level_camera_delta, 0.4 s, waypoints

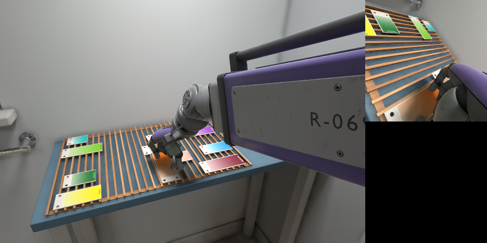R -49 373 486, 1 100 0, -72 1 69, 25, tips 16 18 106, 17 79 105, 6 36 87, -9 32 78, -18 32 70. Base. Camera 396, 0 45 89, 100 1 0

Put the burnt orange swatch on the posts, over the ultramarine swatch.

R500499502499424501499t500500500i500500500m500500500r500500499l500500500 B500500500
